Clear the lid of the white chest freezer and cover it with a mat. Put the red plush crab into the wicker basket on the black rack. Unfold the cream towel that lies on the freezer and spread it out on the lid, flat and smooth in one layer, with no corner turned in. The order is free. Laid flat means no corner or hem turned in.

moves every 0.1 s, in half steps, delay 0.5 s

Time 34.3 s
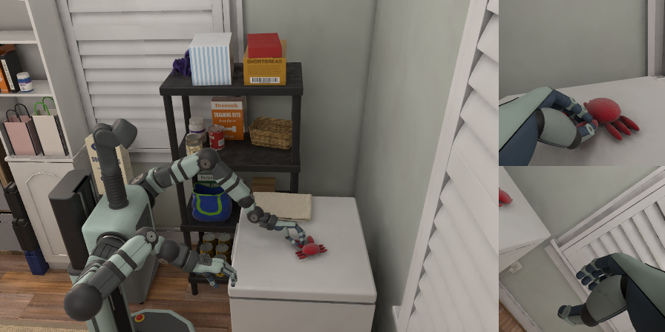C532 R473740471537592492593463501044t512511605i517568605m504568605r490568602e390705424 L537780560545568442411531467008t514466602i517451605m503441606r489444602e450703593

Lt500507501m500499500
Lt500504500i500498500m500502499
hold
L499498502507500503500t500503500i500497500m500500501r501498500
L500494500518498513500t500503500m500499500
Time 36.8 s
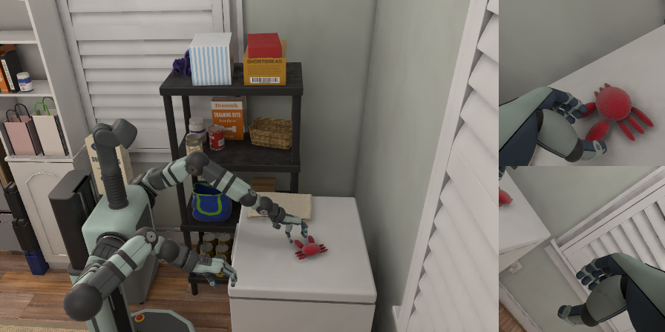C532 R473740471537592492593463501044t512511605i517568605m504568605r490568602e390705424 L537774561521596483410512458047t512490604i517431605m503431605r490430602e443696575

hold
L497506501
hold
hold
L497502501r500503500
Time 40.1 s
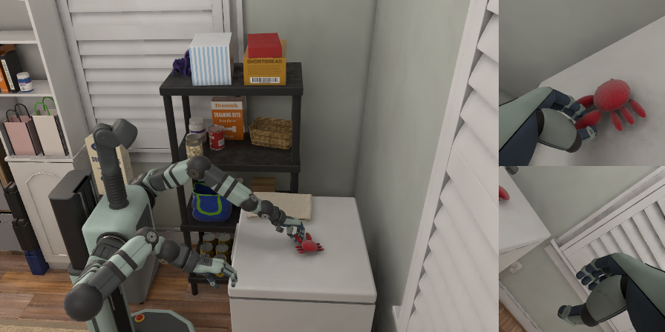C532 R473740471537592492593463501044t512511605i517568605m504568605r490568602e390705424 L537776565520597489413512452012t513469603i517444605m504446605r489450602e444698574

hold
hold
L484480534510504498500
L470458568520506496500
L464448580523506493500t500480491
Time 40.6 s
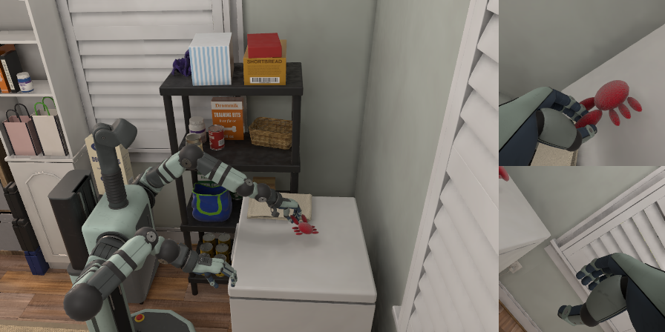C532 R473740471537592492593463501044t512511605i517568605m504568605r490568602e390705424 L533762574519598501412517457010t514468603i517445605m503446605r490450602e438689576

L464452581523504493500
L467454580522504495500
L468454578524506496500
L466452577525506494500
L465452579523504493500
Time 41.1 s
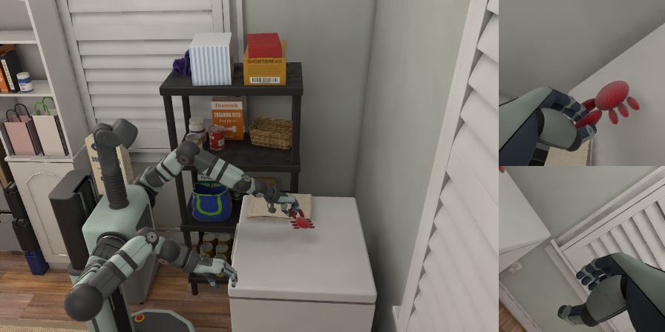C532 R473740471537593492593463501044t512511605i517568605m504568605r490568602e390705424 L531757582520598508411522460009t514467602i517446605m503447604r489450602e435685577

L465452579523504493500
L467454580522504495500i500517494m500508498
L467454580522504495500
L467454580523506493500
L465454579523506493500
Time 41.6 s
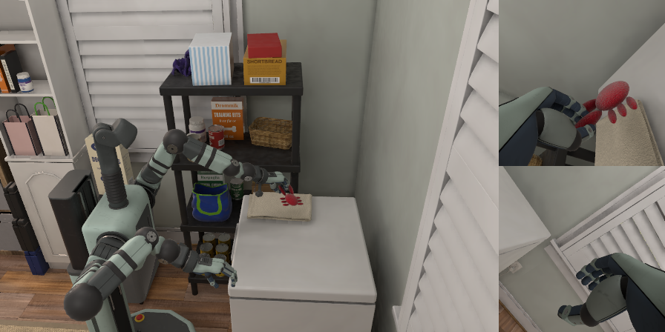C532 R473740471537592492593463501044t512511605i517568605m504568605r490568602e390705424 L522744604527592528411535471008t513466602i517446605m503447604r489450602e424675581

L465454579523504493500
L465454579523504493500
L467454580522506495500
L467454580522506495500e482494509
L467460575522504495500e495500487
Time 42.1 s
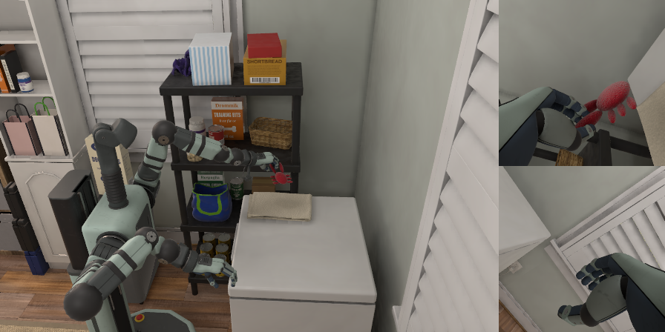C532 R473740471537592492593463501044t512511605i517568605m504568605r490568602e390705424 L513730626533582546412545484007t513466602i518447605m503448605r489450602e414669586

L480474543515502496500e503502488
L493490514e504502497
Le503502499
hold
L497498505
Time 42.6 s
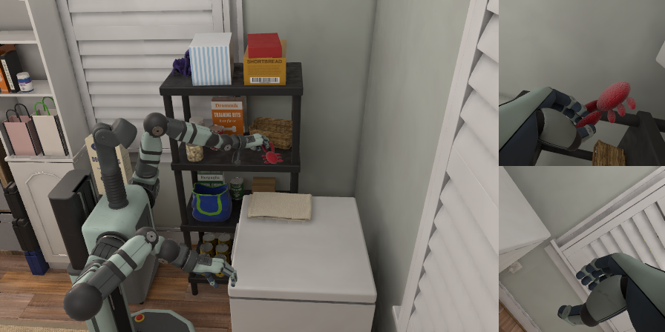C532 R473739471537592492593463502044t512511605i517568605m504568605r490568602e390705424 L504717648540568561414551499006t513466602i518447605m503448605r489450602e406665593

L500494533501494498500e521506497
L502490563502488496500e542514495
L504492577502488496500e547518504
L505492580502488496500
L502490580502486496500
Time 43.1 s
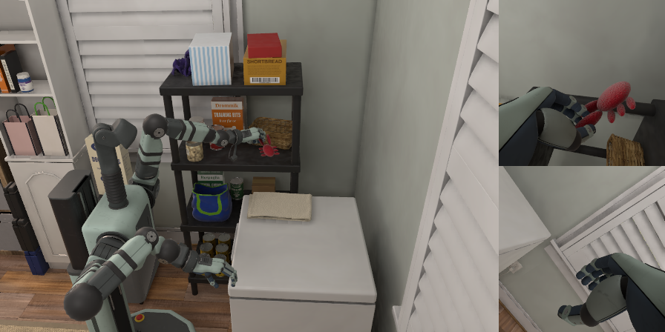C532 R473740471537592492593463501044t512511605i517568605m504568605r490568602e390705424 L502714654542563565415553503006t513466602i518448605m503448605r489450602e406665591

L501490582502486496500
L503494583502488496500
L505496584502488496500
L505498588504488497500
L507498594504490497500
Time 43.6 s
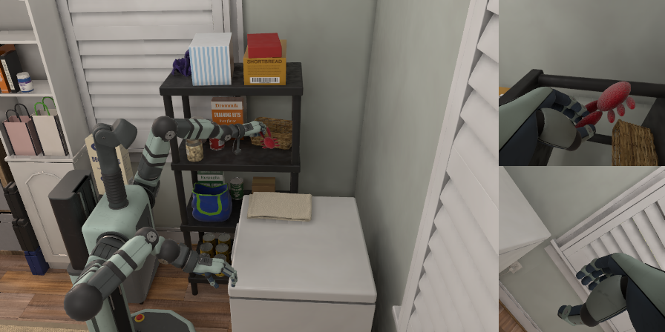C532 R473740471537593492593463501044t512511605i517568605m504568605r490568602e390705424 L503712669537561570416555497006t513466602i518448605m503448605r489450602e415668593

L506500600502492496500
L507502603501492498500
L508502601501492498500
L509500599502492496500
L508500590502492496500
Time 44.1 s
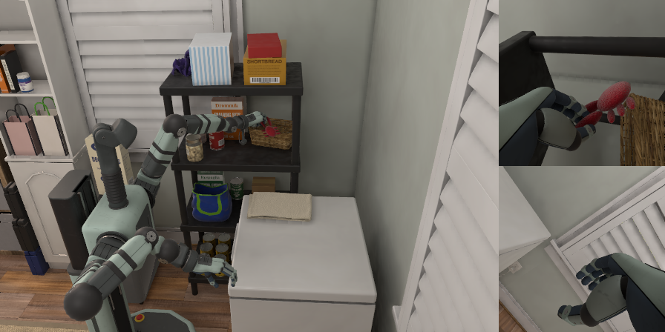C532 R473740471537592492593463502044t512511605i517568605m504568605r490568602e390705424 L504710693530559575419557488006t513466602i518448605m503448605r489450602e422673607

L507502579502494496500
L503502559503496499500
L500504542503498504500
L499510522502504510500
L498520510501510516500
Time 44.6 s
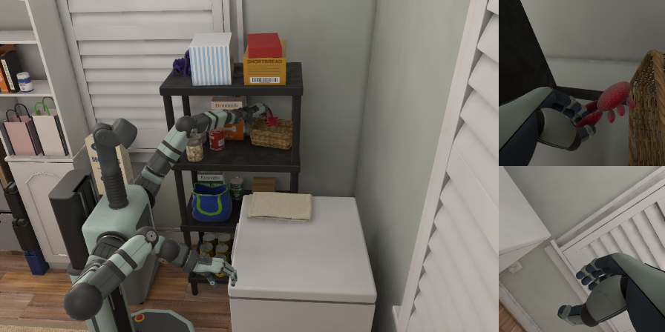C532 R473739471537592492593463502044t512511605i517568605m504568605r490568602e390705424 L506711721525558577421558482006t513466602i518448605m503448605r489450602e429685627

L495530506502512519500
L493540506502512519500
L494550504502512519500m501507497
L494556504501512521500
L492562503500512520500
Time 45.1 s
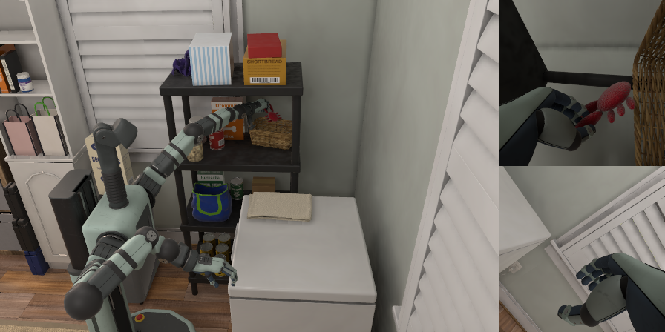C532 R473739471537592492593463502044t512511605i517568605m504568605r490568602e390705424 L508713736521558579419555481006t513466602i518448605m503448605r489450602e431698640

L491560500500512518500
L492536498501508512500
L495510497
L497498496
hold
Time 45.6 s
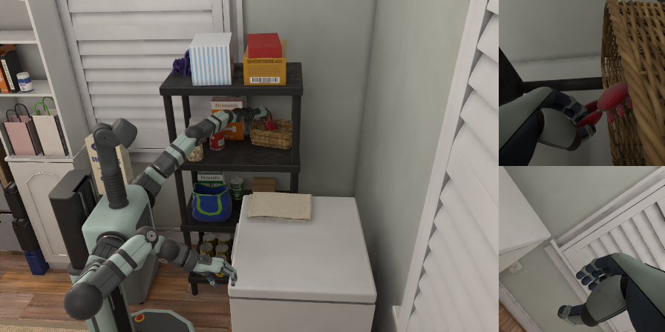C532 R473739471537592492593463502044t512511605i517568605m504568605r490568602e390705424 L507725737518561577408539491006t513466602i518448605m503448605r489450602e431704645

hold
hold
L497496496
L498496495
hold
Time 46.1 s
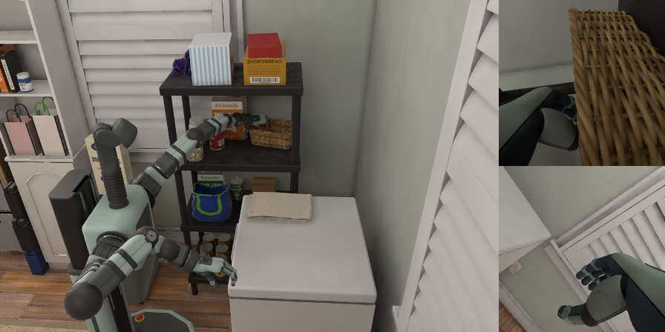C532 R473739471537592492593463502044t512511605i517568605m504568605r490568602e390705424 L506734738517562577405530497006t513466602i518448605m504448605r489450602e431707647

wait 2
Lt500490496i499508497m500504498r500501500
Lt499500500i500501500m500501500r500501500
Lt500501500i500499500m500499500r500499500
hold
Lt500500499i500499500m500499500r500498500
Li500499500m500499500
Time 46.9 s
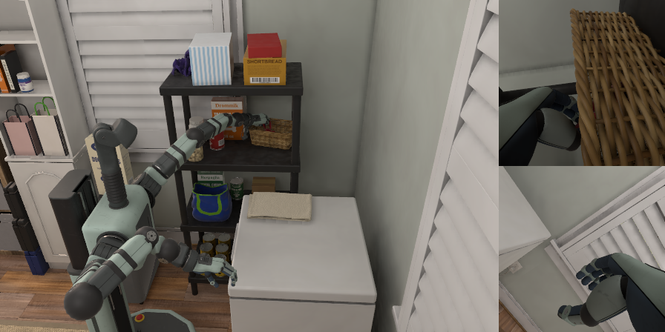C532 R473739471537592492593463502044t512511605i517568605m504568605r490568602e390705424 L506734737517562576405531497006t513466602i518448605m504448605r489450602e431706647

Lt500505500i500495500m500495500r500495500
Lt500513501i500492500m500490499r500490500
Lt500516502i500489500m500489500r500489500
Lt500515501i500490500m500490500r500490500
Lt500509501m500495500r500492500
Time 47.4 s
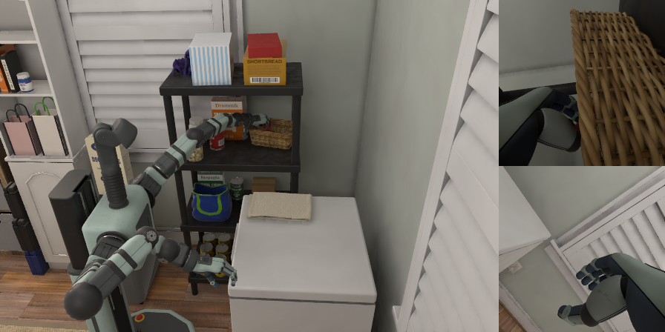C532 R473739471537592492593463502044t512511605i517568605m504568605r490568602e390705424 L506734737517562576405531497011t512469603i518446605m504446605r489449602e431706647

Li500498500m500498500
hold
hold
hold
hold
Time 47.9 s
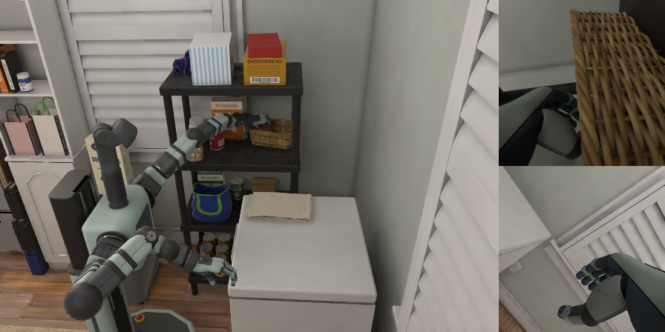C532 R473739471537592492593463502044t512511605i517568605m504568605r490568602e390705424 L506734737517562576405531497037t512484604i518435605m503435605r489437602e431706647

L503472495499494488500
L507448490499488479500
L505446485499486478500
L503458479499486478500
L499474473496492485500
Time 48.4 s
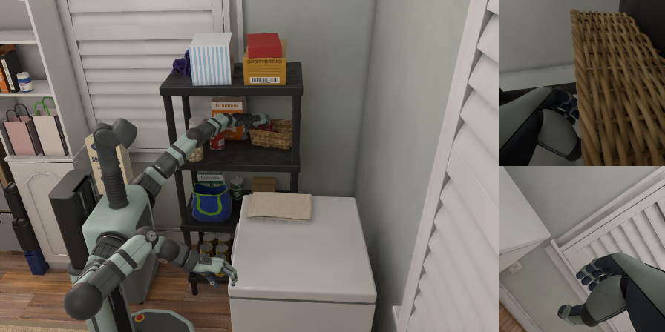C532 R473739471537592492593463502044t512511605i517568605m504568605r490568602e390705424 L506734737517562576405531497044t512489604i518433605m503432605r489432602e431706647

L495488464495502497500
L491494449494506504500
L489494435493508506500
L488492422493508506500
L487494410493508506500e480444444
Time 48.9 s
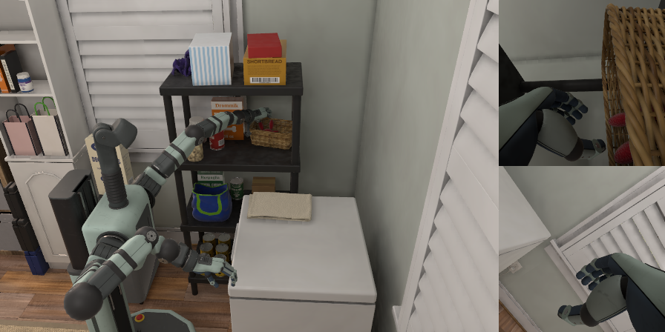C532 R473739471537592492593463501044t512511605i517568605m504568605r490568602e390705424 L508724735520560578412546487044t512489604i518433605m503432605r489432602e432700641

L486496403492510507500
L483496399492510507500
L482496397491508505500
L482498397491508505500
L482498401492508507500
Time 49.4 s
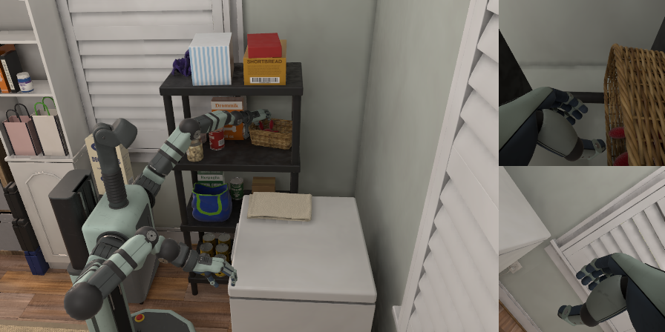C532 R473739471537592492593463502044t512511605i517568605m504568605r490568602e390705424 L506722720523565573411544489044t512489604i518433605m503432605r489432602e429687630

L482498406492508507500
L483498415492508507500
L483500423490508507500e482486445
L483504432489512508500e496496447
L484508444487514509500e502500459
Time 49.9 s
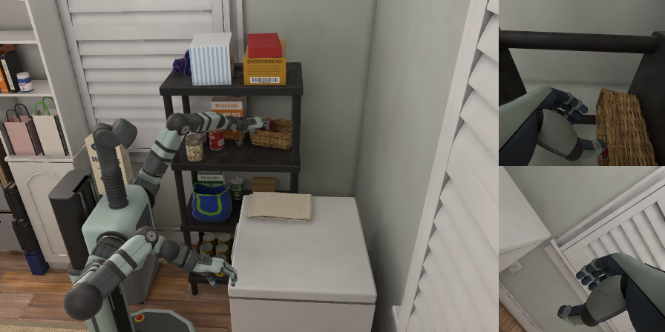C532 R473740471537592492593463501044t512511605i517568605m504568605r490568602e390705424 L502721692525571566408539493044t512489604i518433605m503432605r489432602e422674612

L485522453483516512500e501502483
L484536459481520513500e504502502
L484550464481522513500e508502517
L483564466480522515500e508502530
L482578467480522515500
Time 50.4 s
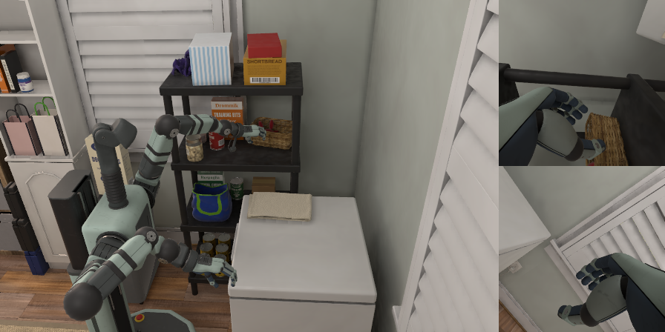C532 R473739471537592492593463501044t512511605i517568605m504568605r490568602e390705424 L498721669526577558405533499044t512489604i518433605m503432605r489432602e416669596

L484588468481522513500
L484596473481520513500
L482598478481520513500
L483600481481520513500
L485592484483518512500
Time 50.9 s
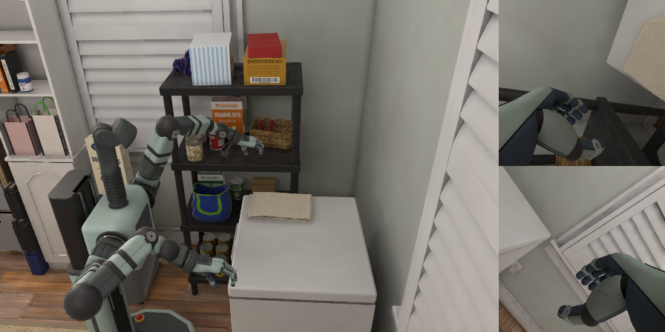C532 R473739471537592492593463501044t512511605i517568605m504568605r490568602e390705424 L494733656524589539403521512044t512489604i518433605m503432605r489432602e417669596

L490556493489512508500
L495518497
hold
hold
L513512495499504506500
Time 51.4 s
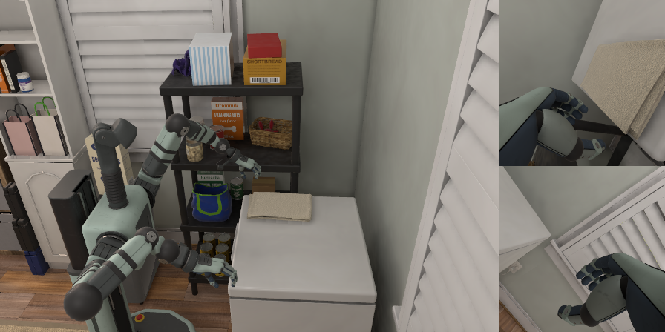C532 R473740471537592492593463501044t512511605i517568605m504568605r490568602e390705424 L490760648518597518405512528044t512489604i518433605m503432605r489432602e424675611

L527528490498510514500
L525534490498512519500
L517532492497510516500
L510528493498506510500
L504524495
